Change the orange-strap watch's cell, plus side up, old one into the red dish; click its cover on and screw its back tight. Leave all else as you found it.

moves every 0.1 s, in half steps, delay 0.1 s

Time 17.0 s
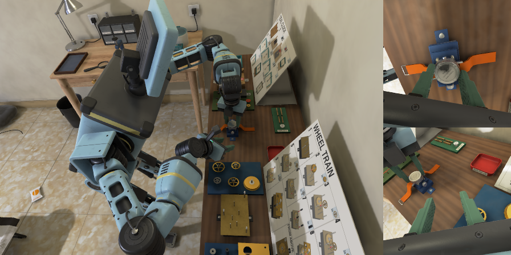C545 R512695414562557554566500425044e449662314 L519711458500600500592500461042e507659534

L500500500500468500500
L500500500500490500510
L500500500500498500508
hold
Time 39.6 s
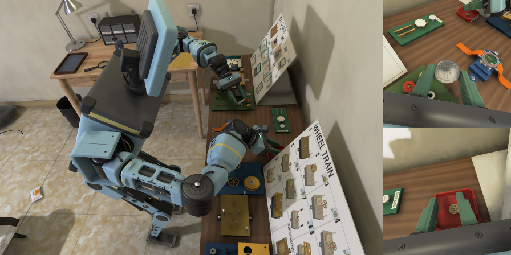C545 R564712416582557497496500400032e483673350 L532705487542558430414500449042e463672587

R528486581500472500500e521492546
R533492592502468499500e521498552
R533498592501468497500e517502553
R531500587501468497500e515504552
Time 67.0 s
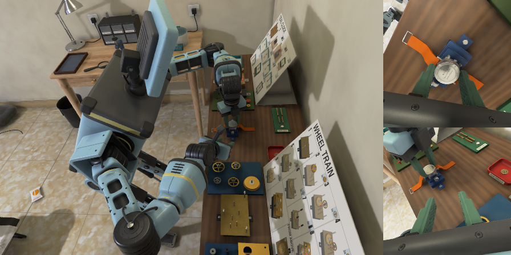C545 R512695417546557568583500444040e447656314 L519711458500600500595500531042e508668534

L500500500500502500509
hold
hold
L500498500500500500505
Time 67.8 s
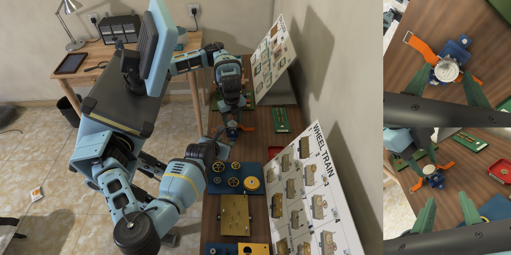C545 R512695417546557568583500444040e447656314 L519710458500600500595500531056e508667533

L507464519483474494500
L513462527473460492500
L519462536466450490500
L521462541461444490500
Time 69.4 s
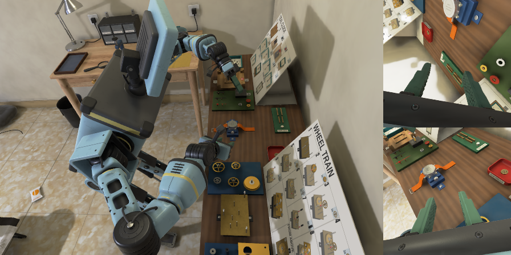C545 R512695417546557568583500444040e447656314 L533690487542558430507575566056e465674585

L502500499500500500500
hold
L500500500
hold
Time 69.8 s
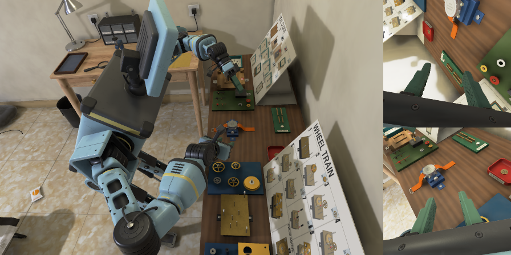C545 R512695417546557568583500444040e447656314 L533690487542558430506575566056e465674586

hold
hold
hold
hold
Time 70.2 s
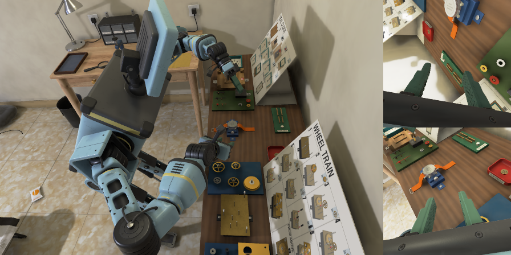C545 R512695417546557568583500444040e447656314 L533690487542558430506575566056e465674586

hold
hold
hold
hold
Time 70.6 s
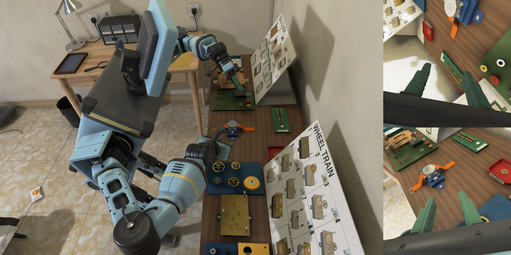C545 R512695417546557568583500444040e447656314 L533690487542558430506575566056e465674586

done
